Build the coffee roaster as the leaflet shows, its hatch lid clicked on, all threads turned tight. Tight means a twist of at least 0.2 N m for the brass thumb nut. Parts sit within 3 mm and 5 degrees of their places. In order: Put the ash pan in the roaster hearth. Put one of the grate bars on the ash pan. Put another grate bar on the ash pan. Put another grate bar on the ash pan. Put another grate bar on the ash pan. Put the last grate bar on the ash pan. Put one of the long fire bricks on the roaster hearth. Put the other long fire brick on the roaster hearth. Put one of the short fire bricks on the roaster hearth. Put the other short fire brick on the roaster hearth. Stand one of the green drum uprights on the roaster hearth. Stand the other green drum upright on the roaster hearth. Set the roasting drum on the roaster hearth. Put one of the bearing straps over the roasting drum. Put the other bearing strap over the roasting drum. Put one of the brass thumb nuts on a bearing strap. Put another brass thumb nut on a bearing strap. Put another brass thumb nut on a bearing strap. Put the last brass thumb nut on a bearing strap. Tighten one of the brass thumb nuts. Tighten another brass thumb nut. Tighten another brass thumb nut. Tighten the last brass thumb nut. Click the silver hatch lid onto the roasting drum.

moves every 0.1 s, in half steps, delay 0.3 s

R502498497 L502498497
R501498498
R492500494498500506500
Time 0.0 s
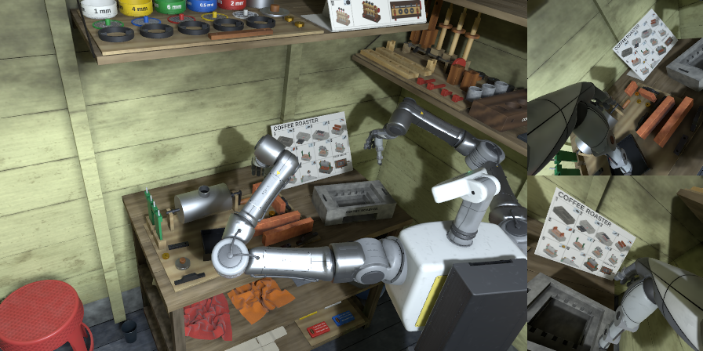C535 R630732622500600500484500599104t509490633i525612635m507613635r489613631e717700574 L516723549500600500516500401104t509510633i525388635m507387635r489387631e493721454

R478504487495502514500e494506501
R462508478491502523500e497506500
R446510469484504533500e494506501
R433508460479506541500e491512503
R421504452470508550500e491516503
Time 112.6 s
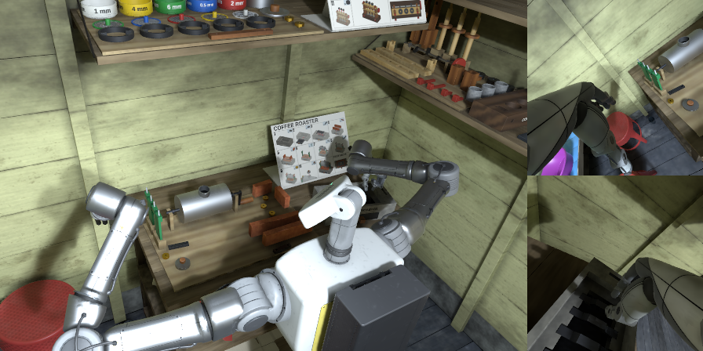C535 R635775620495600500597505523008t516533634i517568635m507547579r489544570e671708547 L405723477500600500548500412104t509510633i525388635m507387635r489387631e416721380

Rt496474496i508523496m500560530
Ri505511498m503538509
Rm503520500
hold
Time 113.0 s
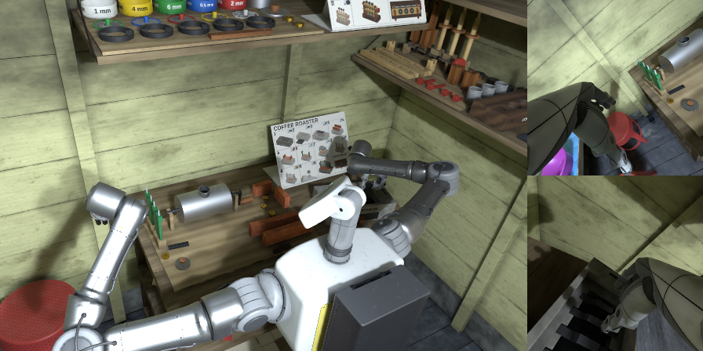C535 R635775620495600500597505523065t511504636i520602638m504570626r489544571e671708547 L405723477500600500548500412104t509510633i525388635m507387635r489387631e416721380

Rt500499500m500504500
R495494497501496498500t501505501i500496501m500496500
R476484493502486497500t501509501i500492501m500492500
R450476487501472496500t502511501i500489501m500489500
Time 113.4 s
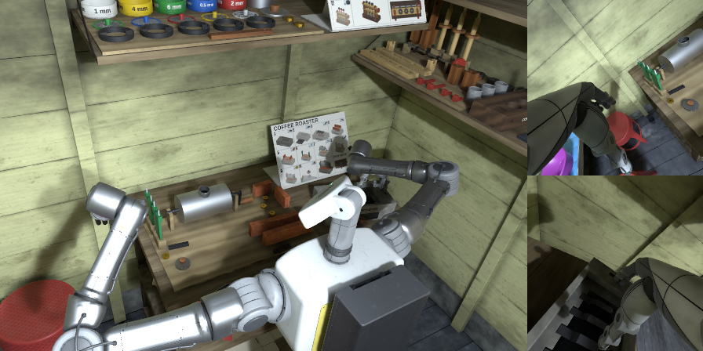C535 R635775620495600500597505523104t509491633i525612635m507612636r489544571e671708547 L405723477500600500548500412104t509510633i525388635m507387635r489387631e416721380

R422478482502454494500t502510500i500489500m500489500
R406484478504442491500t502510500i500490500m500489500
R398490475506438492500t502510500i500490500m500489500
R398494475506438492500t502510500i500490500m500489500e481504516
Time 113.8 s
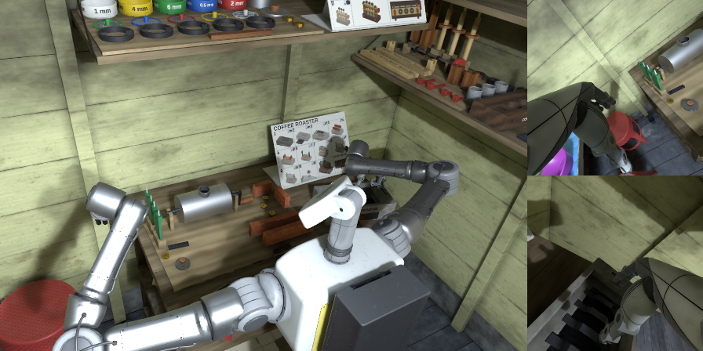C535 R628772619498600500593502538086t510500634i525602636m507603636r489544571e670708548 L405723477500600500548500412104t509510633i525388635m507387635r489387631e416721380

R399496473507438493500t502510500i500490500m500489500
R396494474508438496500t502509500i500490500m500489500
R399494473508438496500t502509500i500489500m500489500
R399496473509438497500t501508500i500495500m500495500
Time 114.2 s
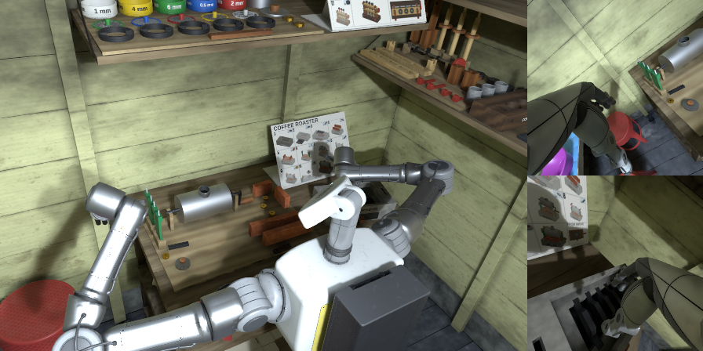C535 R606770614504600505565493575061t512512634i525589636m507589636r489544571e666709552 L405723477500600500548500412104t509510633i525388635m507387635r489387631e416721380

R401496475510438500500t500502500i500496500m500496500
R399496473510436500500t500503500e481512513
R401496475510436500500t500502499i500496499m500497499e481512513
R402496476510438502500t500499500i500499500m500500499e484514513
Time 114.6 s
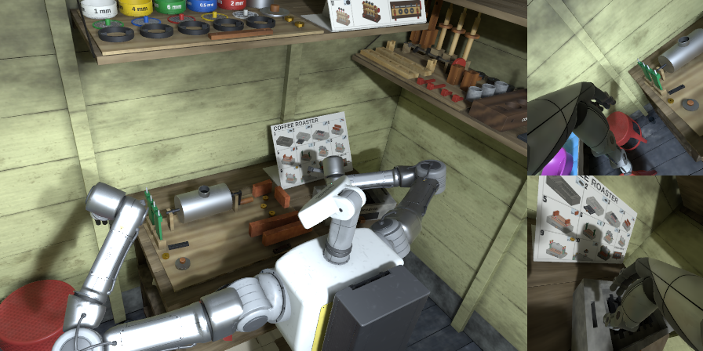C535 R583769609504599514524486596040t514523634i525579636m507578636r489544571e661713555 L405723477500600500548500412104t509510633i525388635m507387635r489387631e416721380

R410500479509442504500t500501500
R422506482507448505500m500501500
R443516487505462506500
R465518490504476505500
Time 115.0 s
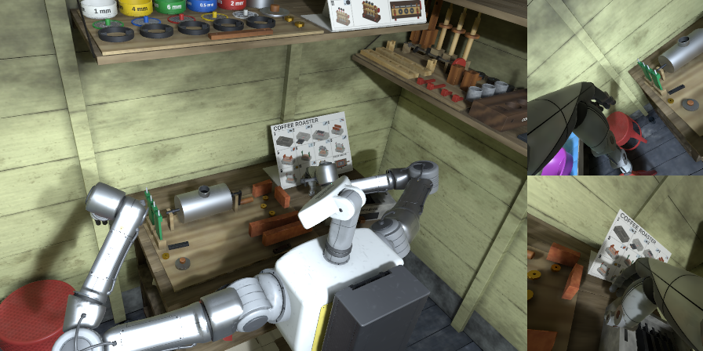C535 R561768604496598522478478595037t514523634i525576635m507576635r489544571e657716558 L405723477500600500548500412104t509510633i525388635m507387635r489387631e416721380

R486510495500488503500
R498504499
hold
hold
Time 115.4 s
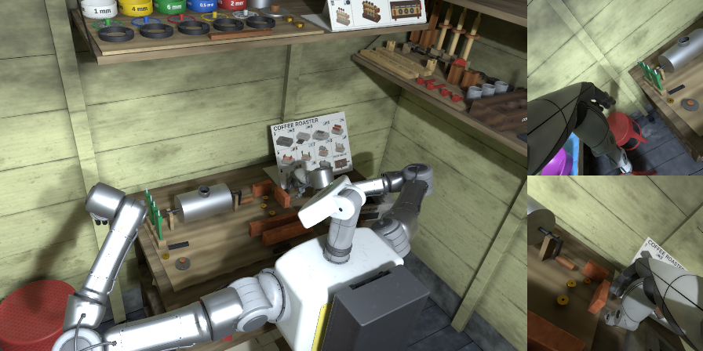C535 R549771601489597523455474586037t514524634i525577636m507577635r489544571e655719559 L405723477500600500548500412104t509510633i525388635m507387635r489387631e416721380

hold
hold
R502498501
hold
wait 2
